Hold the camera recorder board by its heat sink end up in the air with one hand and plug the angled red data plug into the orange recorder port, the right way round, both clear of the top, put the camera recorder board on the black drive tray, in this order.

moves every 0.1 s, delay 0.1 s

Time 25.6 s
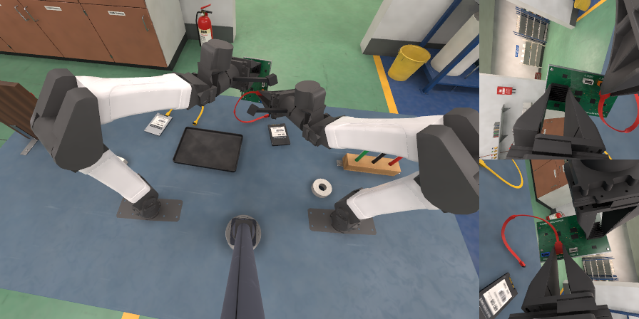C561 R518610374463518591509403523013 L518606391546535581493593464030

R503499503 L504488503
hold
R503499503 L504488502
R510502507499506498500 L507487497503504496500
R518506513498510497500 L510487491502506496500
R526511517497514496500 L514487486501509495500
R533514521496518495500 L516487481500511495500
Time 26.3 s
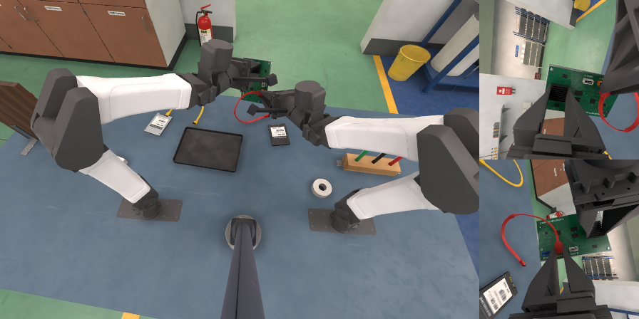C561 R519611374464519591509403524013 L518606390547535581493593464030

R538516522492520496500 L518487478499512495500
R540516523488521496500 L519487476499513495500
R540516521488521496500 L519487476
L518487476
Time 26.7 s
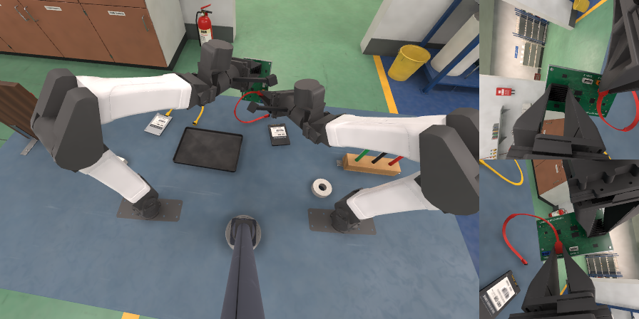C561 R520611375466526591511405531013 L519606389548535580493593463030

R539516521499519493500 L518487477499512495500
R538517521506519490500 L517487477
R538517521511519488500
R539516521512520489500
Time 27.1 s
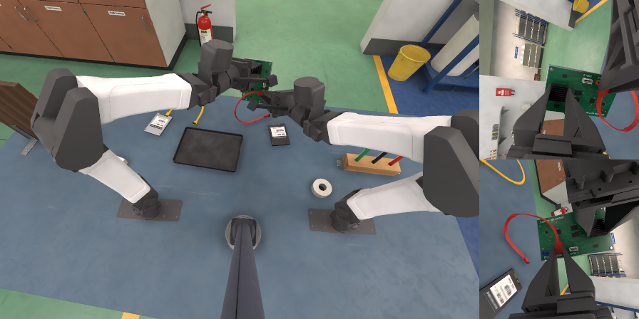C561 R520612375467522592508404526013 L519606389549536580493593463030

R539516520507520491500
R538516520501520494500
R537516521494521496500
R536516522488520498500
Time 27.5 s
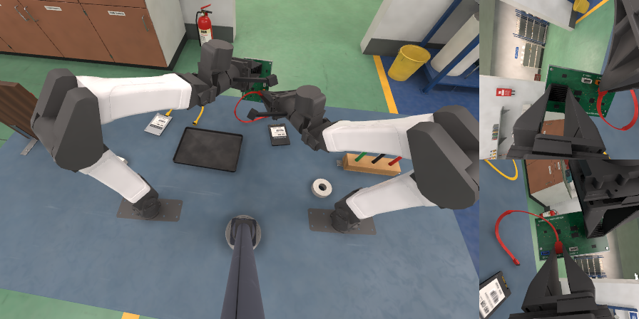C561 R521612375467513594505401516013 L519605389549535580493593463030

R536516522485520498500
R536515520484520498500
R537515519486519497500
hold
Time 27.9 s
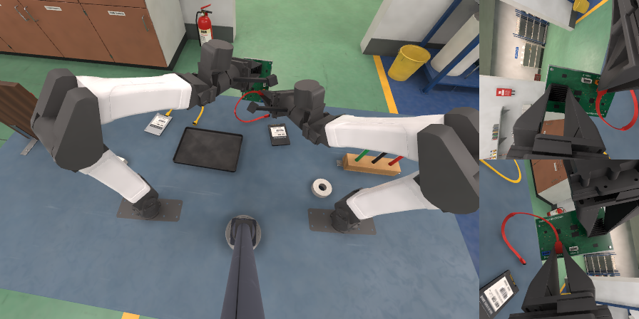C561 R520611375467525591511405530013 L519606389549535580493593463030

R537516519499518492500
R536517519506518490500
R536517519511518489500
R536517519511519489500
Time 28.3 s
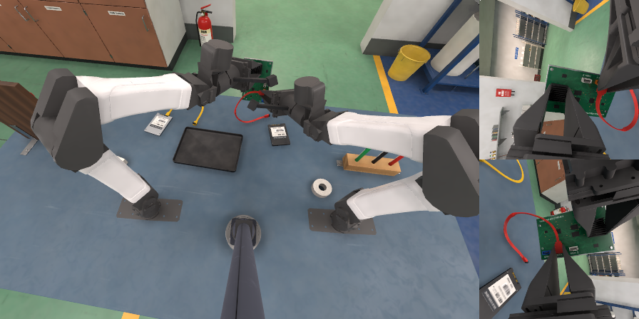C561 R521612375467522592508404526013 L519605389549535580493593463030

R536517519507520491500
R536516519501520494500
R536516521494520496500
R535516522489519498500
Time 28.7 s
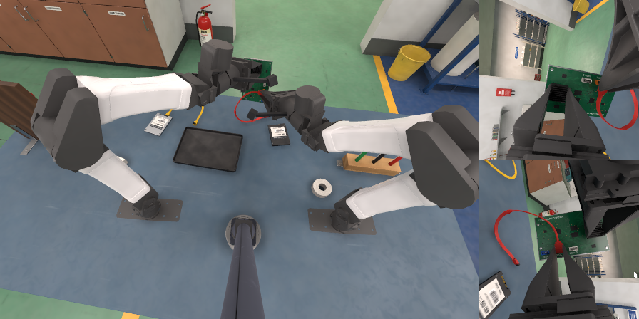C561 R521612375468513594506401515013 L519606389549535580493593463030

R535516521488519497500
hold
R536517520494518494500
hold
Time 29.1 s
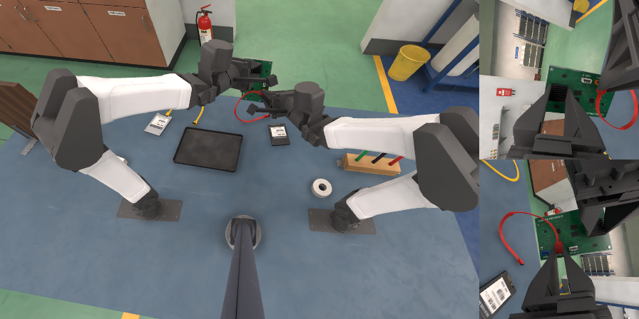C561 R521612375468519593509403523013 L519606389549535580493593464030

hold
R527513514496514495500 L511487486500508495500
R519509509496509497500 L505486494502504496500
R512506505497505498500 L501485501504500496500
R506503502498502499500 L497485506505497496500
R503501500498501500500 L496484508505497496500
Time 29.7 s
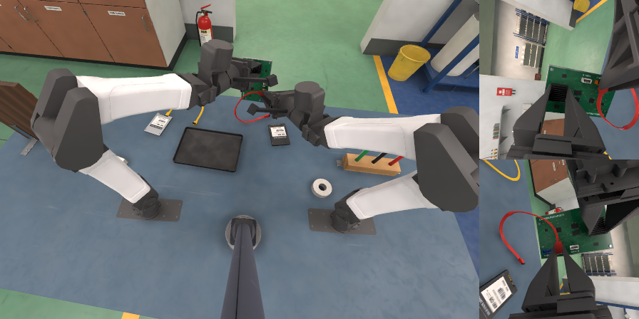C561 R520612375467519592509403523013 L518605391546535582493593464030

R502501499498500500500 L498484506505498497500
L499484505
L499484505
hold
R502498500
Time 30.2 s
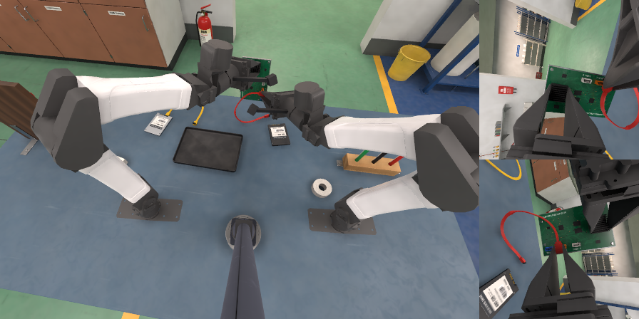C561 R520612375467520592508403524013 L517605391545534582493593465030

R502498500500499500500
R501498499502496501500
R499498499504493502500
R498499500505492503500
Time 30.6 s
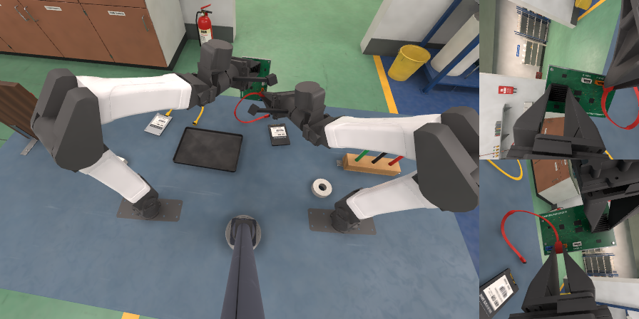C561 R520612375464519591508403523013 L517605391545534582493593465030

R497502500504491502500
R497505500503492501500
R498505500503493500500
hold
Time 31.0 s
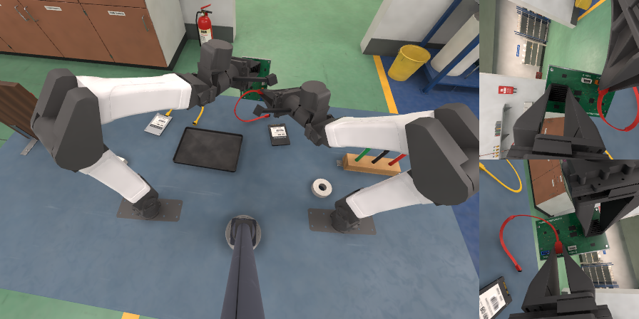C561 R519611375454512588509402518013 L517605391545534582493593465030

R501504500501498500500
hold
hold
R500503500
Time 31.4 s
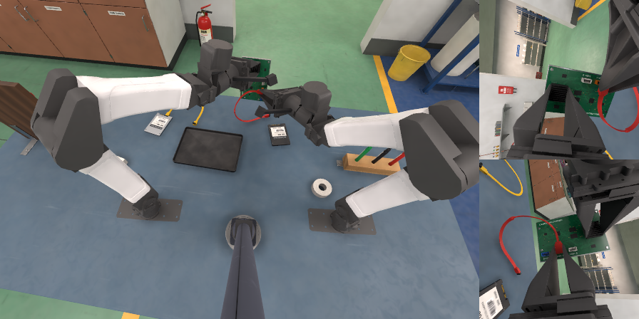C561 R519611375452510587509402517013 L517605391545534582493593465030

hold
R500507499498499499500 L501484503504500496500
R501510499497499498500 L503484502504501496500
R502510501497501498500 L503484501
R504509503498502498500 L503484502504501495500
L502484502
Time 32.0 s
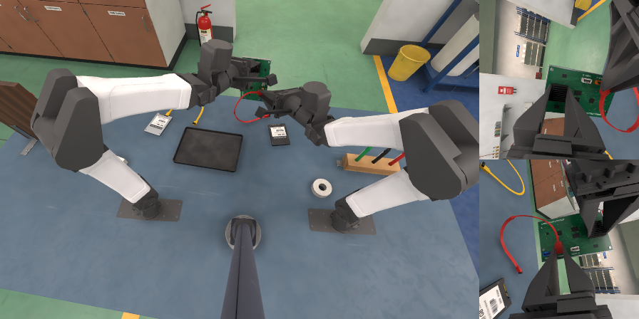C561 R519612375453512587509402518013 L517605391546534582494593464030

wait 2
R508510507498505498500 L505485498503503496500
R513512511498508497500 L508485493502505495500
R517514514498511496500 L510486489501507495500
R522515517498514495500 L513487485500509495500
R526516520498516495500 L515487482499511494500
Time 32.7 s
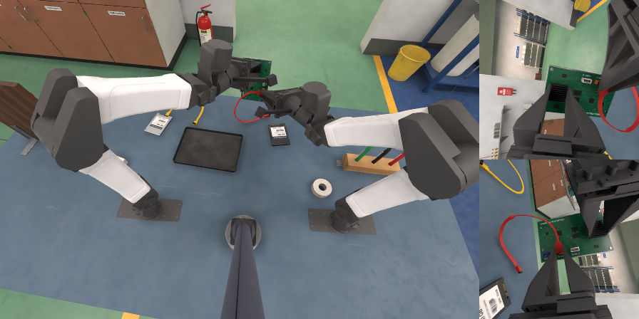C561 R520612376454512588508402518013 L518605390548535581493593464030

R529517522497518495500 L517487478498512494500
R530517522 L518487478
R530517522497518495500
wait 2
R530517522492519496500 L518487477498513494500
R531517522489520497500 L519488476
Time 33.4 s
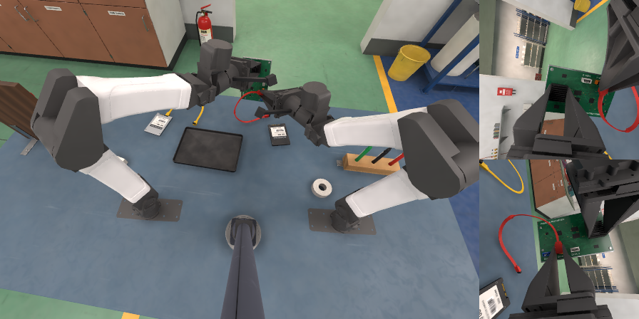C561 R520612376454513588508402519013 L518605390548535580493593464030

R532517522488520496500
R532517521490519495500
R531517521498519493500
R531517521506519492500
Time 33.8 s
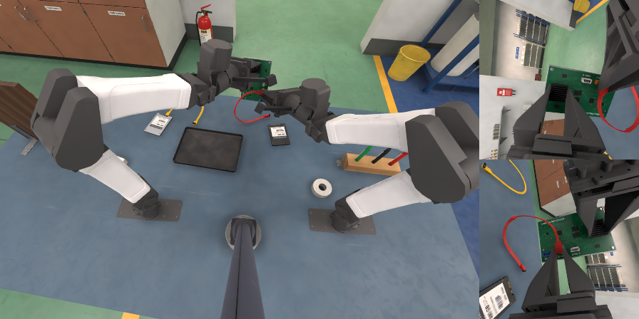C561 R520612376455518588509403524013 L518605390549535580493593464030

R532517521511519491500
R532516520511519492500
R532515520506519494500
hold
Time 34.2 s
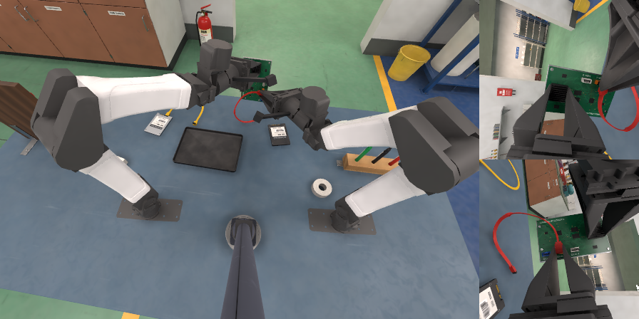C561 R520613376456504590505400507013 L518605390549535580493593464030

R530515522493518497500
R530515523487518499500
R530516522483518499500
R530516522482517499500
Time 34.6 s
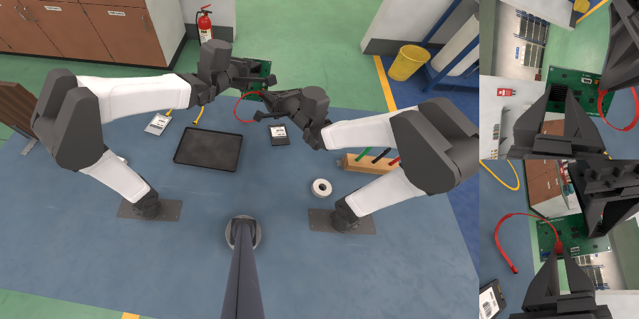C561 R520612376456510589509402515013 L518605390549535580493593464030

R531516520484517497500
hold
R531517519498517494500
R531518520506517492500
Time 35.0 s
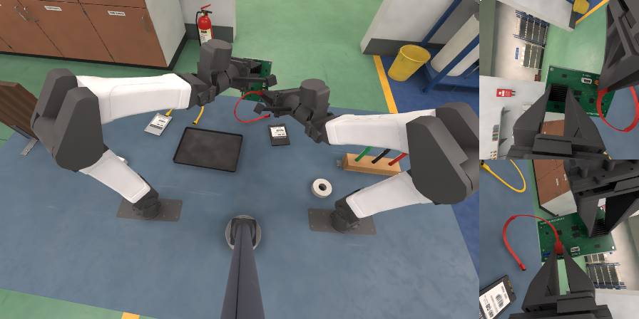C561 R520612376456517588509403524013 L519606389549535580493593464030

R531517519511517492500
R532516519511518492500
R532515519506519494500
R531515520
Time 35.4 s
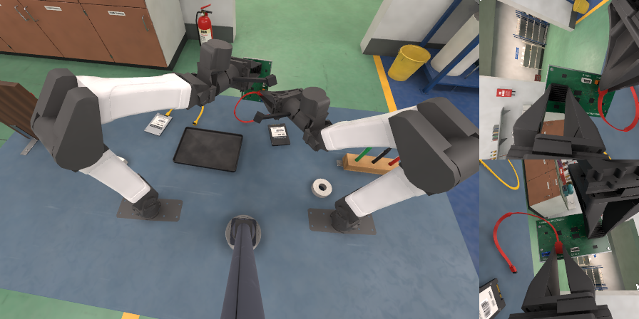C561 R520613375457504590506400507013 L519606389549535580493593464030

R530516522492518497500
R529516523487517498500
R529516523487517498500
R530517523490517497500
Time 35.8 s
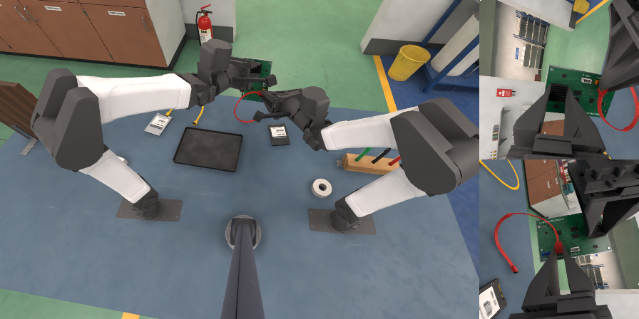C561 R520612376457508590508401513013 L519606390549535580493593464030

R530517522
hold
hold
R532517522489517496500 L519487475
R534517522485518497500 L520488474498513494500
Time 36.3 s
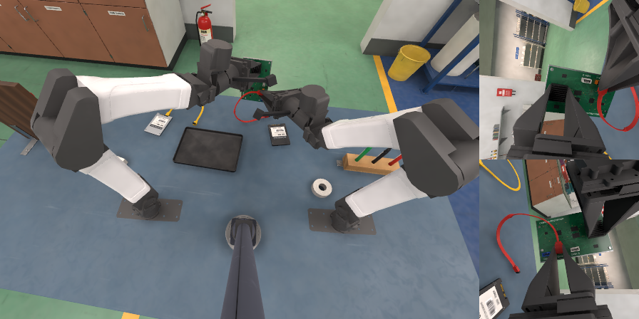C561 R520612376457510590509401515013 L519606390549535580493593464030

R535517522485519497500 L520487474
R535517521489518496500 L520487474498513494500
R534518522497518494500 L519487475
R534518523505518492500
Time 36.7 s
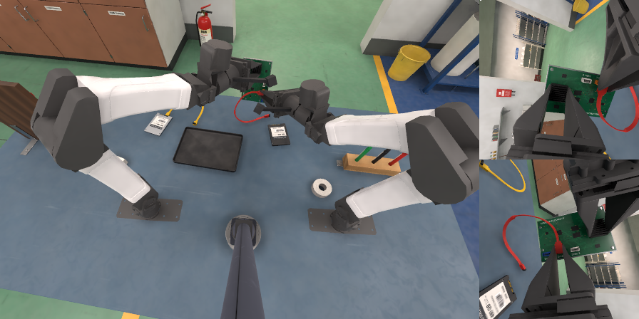C561 R520613376456519588510404525013 L519606389550535579492593464030

R534518523510519491500
R535517522511520491500
R535516522506520493500
hold
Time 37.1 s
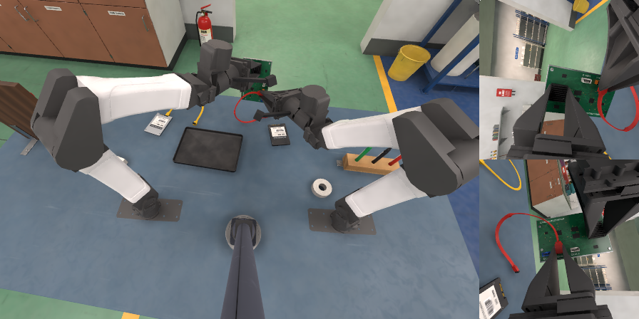C561 R520613376456507590506401510013 L519606389549535580493593464030

R534516524492520497500
R533516525487520498500
R533516525483519499500
R534516524482519498500
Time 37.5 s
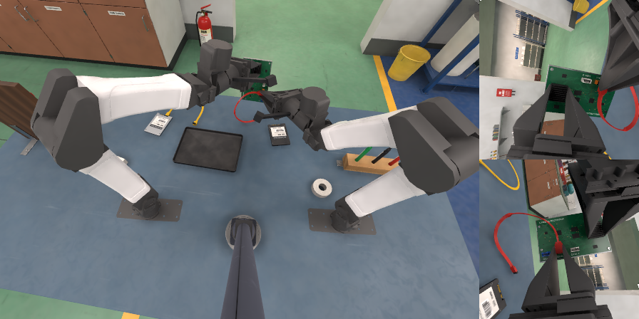C561 R520613376456509590508401514013 L519606389549535580493593464030

R534516522484519497500
hold
R534517522498518494500
R534518523506518492500
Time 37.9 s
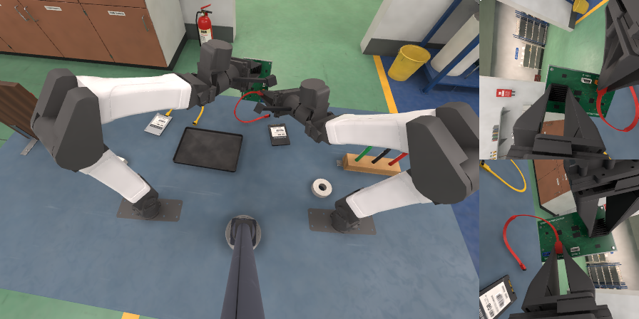C561 R520613376456519588510404526013 L519606389550535579493593464030

R534517522511519491500
R535516522511520492500
R535516522506520493500
R534516523500520495500
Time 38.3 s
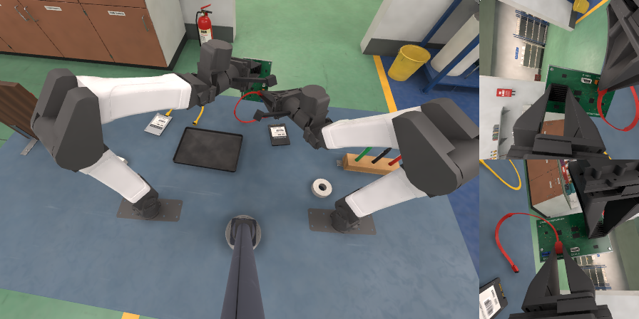C561 R520613376457505590506401509013 L519606390549535580493593464030

R533516524493520497500
R533516524488519498500
R533517524487519497500
R533517524489519496500
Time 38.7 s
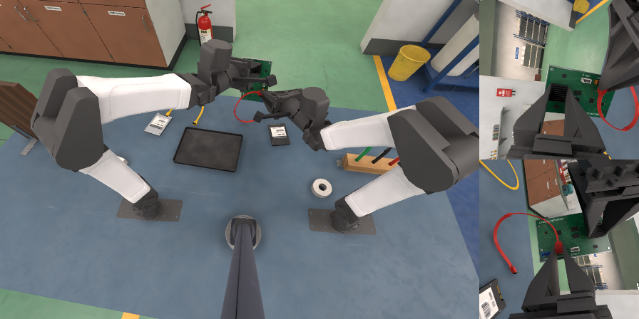C561 R520613376457508590508401513013 L519606390549535580493593464030

hold
hold
R535517523489519496500 L520487473497514494500
R536517524485520497500 L521487472
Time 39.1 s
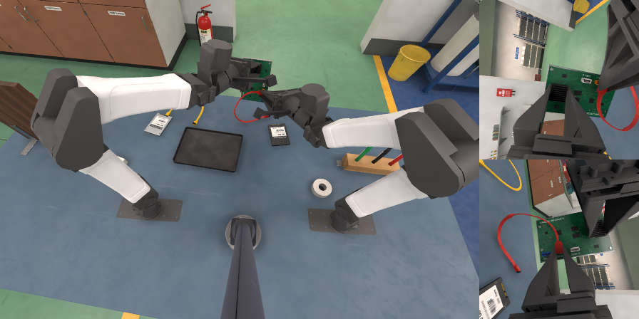C561 R520613376457511589508402516013 L519606389549535580493593464030

R537517523485520497500
R537516522489519496500
R536517523498519494500
R535517524507519491500
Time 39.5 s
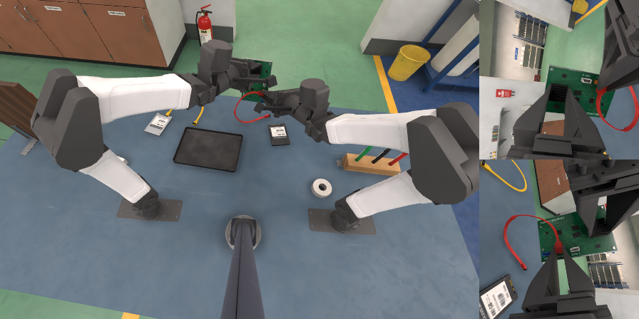C561 R521613376456521588510404528013 L519606389550535579492593463030

R536517523513520490500
R537516522514521491500
R537515522508521493500
R536515523501521495500
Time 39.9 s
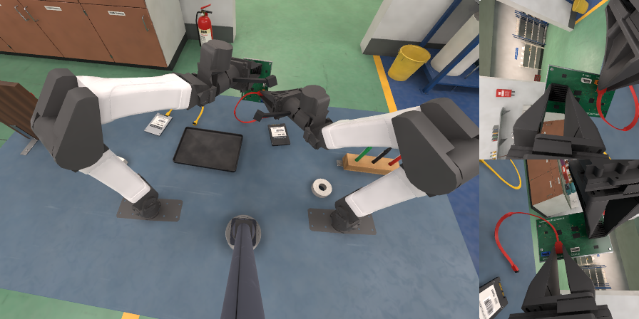C561 R521613376457505590506400508013 L519606389550535579492593463030

R535516525492520497500
R534516526486520498500
R534516525481520499500
R535516524480519498500
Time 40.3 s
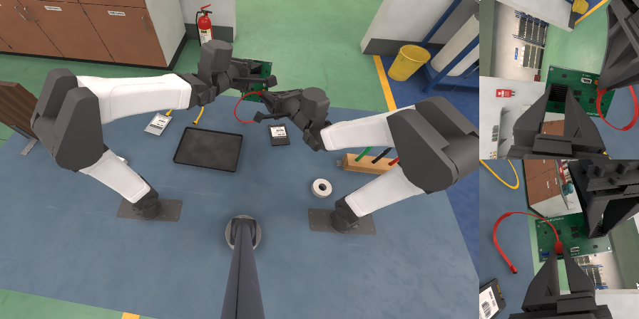C561 R521613376457508590507401512013 L519606389549535579492593463030

R536515522483519497500
R536516521489519496500
R535517522498519494500
R535517523507519492500
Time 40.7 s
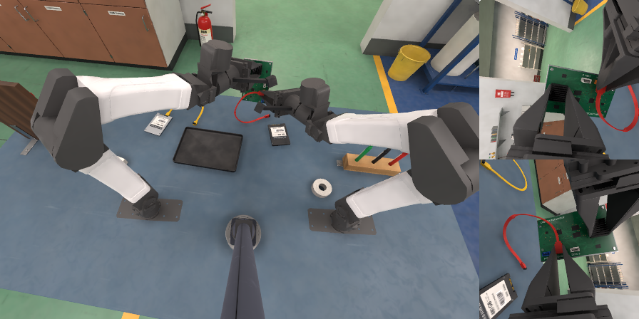C561 R521613376457521588509404527013 L519606389550536579493593463030

R535516523513520491500
R536515522513520492500
R536515522508521493500
R535515523501521495500
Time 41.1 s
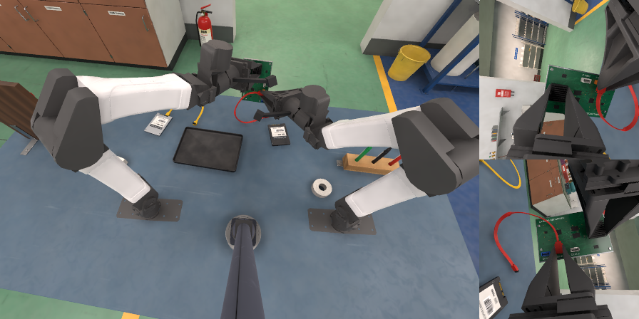C561 R521613376457505590506401508013 L519606389550535579493593463030

R534516525493520496500
R533516526487520498500
R533516526486519497500
R534516525489519496500
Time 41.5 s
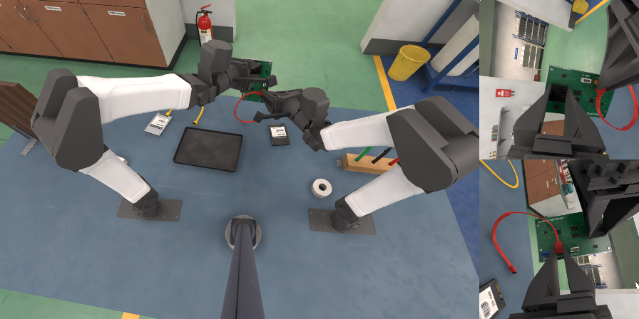C561 R521613376457509590508401513013 L519606389549535579493593463030

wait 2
R522512516496513496500 L514485485500509495500
R511508508497507498500 L507483496503503495500
R501504500498501499500 L499481506505498496500
R493501493499496500500 L491479514507494497500
R489500489499493501500 L488479518508492497500
R489499488499492501500 L487478520509491497500
R489499488499492501500 L487478520
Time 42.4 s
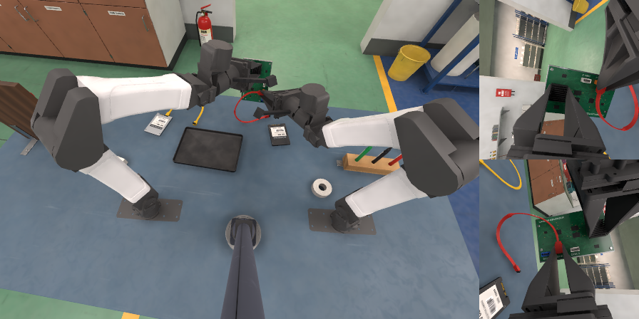C561 R519612376455511589508402516013 L518606391547535581493593464030

R491499489 L488478518
R497502494499496500500 L493478512507495496500
R504504500498500499500 L497479506506498496500
R504505500498501499500 L498479505
L498479505506498496500
R502504499
hold
R502504499498500499513
R501505499 L499480505
R501505496498499499500 L499481505505499496500
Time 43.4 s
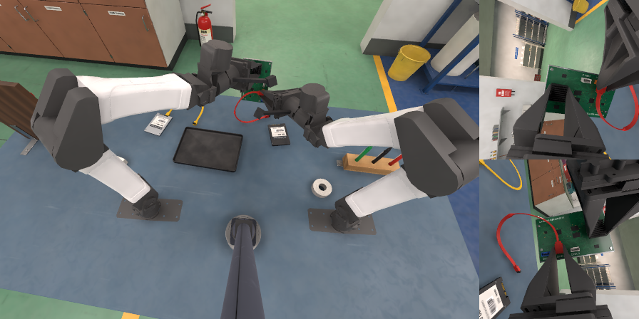C561 R520613376455511589508402516026 L518606390547535581493593464030

R501502486498499500500
R501501473499499501500
R505509464501500500500
R510517463502501498500 L500481503
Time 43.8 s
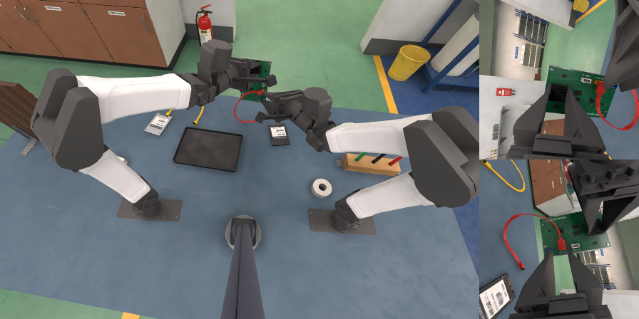C561 R520613368455511588508402516026 L517606391547535581493593464030

R525521475502505493500 L498480500505501501500
R538515490502508490500 L496482497505504506500
R543509499502509487500 L496488497504506511500
R545507504502510486500 L497492498503507513500
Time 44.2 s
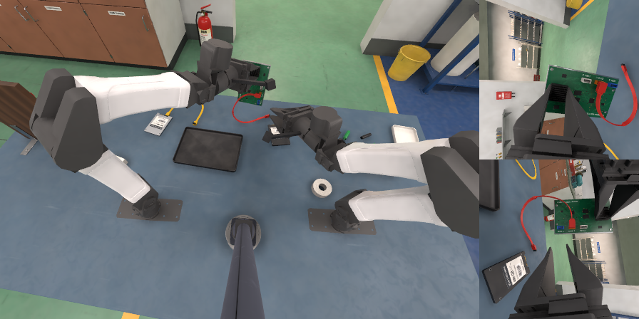C561 R532619362464514592498401514026 L516610389546543578479590463030

R546504507501511485500 L499491499503508513500
R545501508500511485540 L500491500502509512500
R546500508498511485540 L500495500501509513500
R546496510498511485534 L499500499500510514500
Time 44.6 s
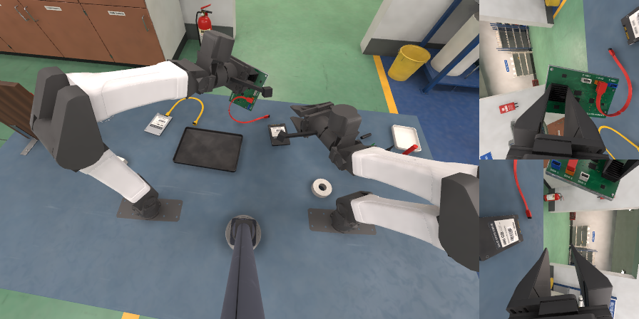C561 R550622365482522596480404518063 L514612387544554572456583465030

R546493512498511486500 L498503497499510514500
R544494511496510486500 L498502497499511513500
R545497509493510486500 L499500498499511512500
R545499508490509487500 L499499499499512512500
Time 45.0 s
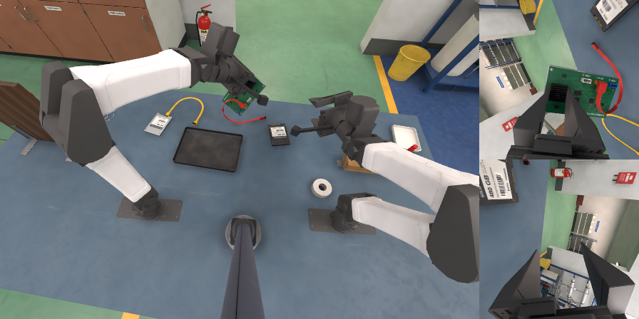C561 R568622369501530595465411528075 L512617383541567562435569469030

R543500507489509488500 L499501499498512512500
R539501507489507490500 L498503498497512512500
R533502506489506492500 L498504498497513512500
R527503504490505494500 L497504499496513511500
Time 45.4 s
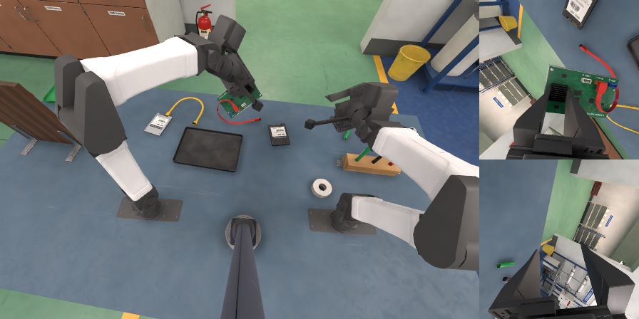C561 R582622372514539591457420541075 L511621381537577552420555475030

R515502502 L497504499496513510500
R508501501 L496505498495514510500
R504501500498501499500 L497506497495514510500
R503500500 L497507498494514510500
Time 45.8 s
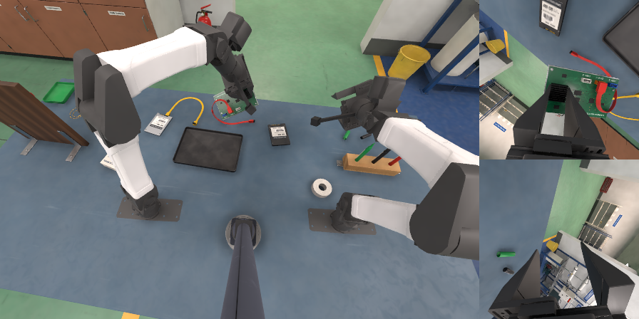C561 R586623373518544588456424547075 L508625378531587537408537488030

L497508497493514510500
L497509495493515509500
L494509493492514509500
L491510491491514509500
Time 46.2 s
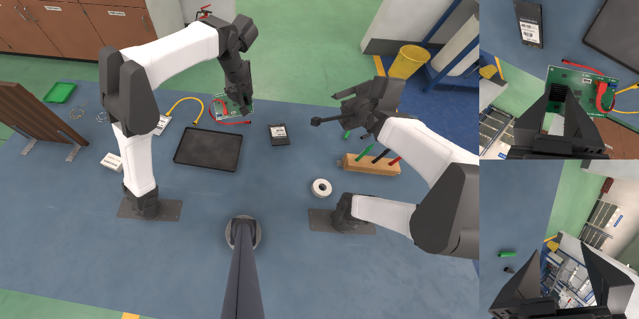C561 R586623372518545588456424548075 L506630375523595522403523503030

L490511488489513509500
L486512484488511509500
L480510476487509509500
L474507469487506509500
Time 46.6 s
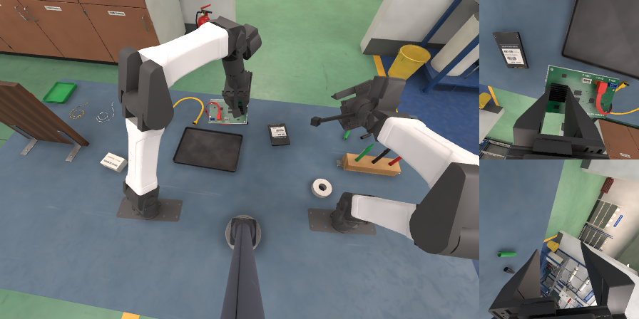C561 R586623372518545588456424548075 L500634368512599504402512515030

L469511466487503510500
L466514464486502511500
L470514467486501511500
L474513472487500510500
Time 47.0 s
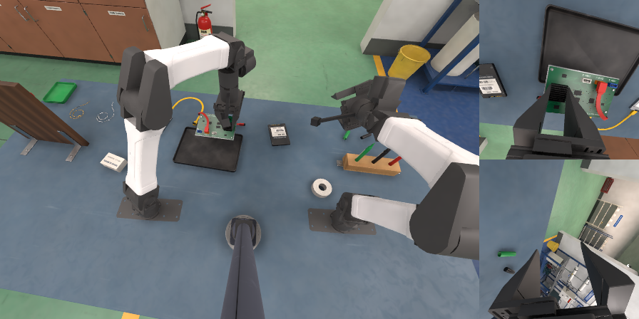C561 R586623372518545588456424548075 L489643356497599485401500517030

L480511478489500508500
L483510482490500507500
L488506488
hold
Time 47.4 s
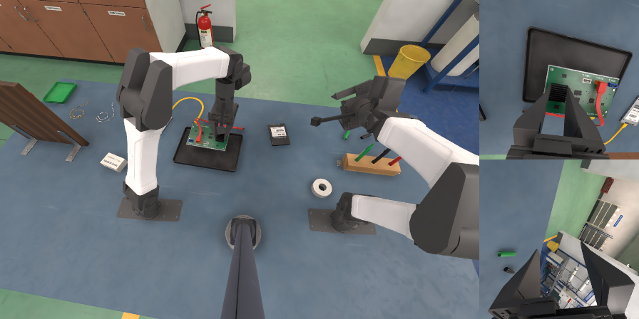C561 R586623372518545588456424548075 L485646351490597476402494517030

L494502494
hold
hold
hold
